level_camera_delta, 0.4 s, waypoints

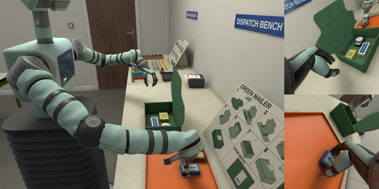R 139 565 555, 18 98 -9, -3 9 100, 59, tips 13 4 105, 17 76 105, 4 76 105. L 28 423 1082, 1 97 -26, -92 11 38, 25, tips 13 -20 104, 17 -58 106, 3 -58 105. Base. Camera 585, -2 41 91, 100 5 0

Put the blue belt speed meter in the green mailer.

R500502500500500500491t500504500i500496500m500495500 L500500500500500500499t500500500i500499499m500499500 B500500500
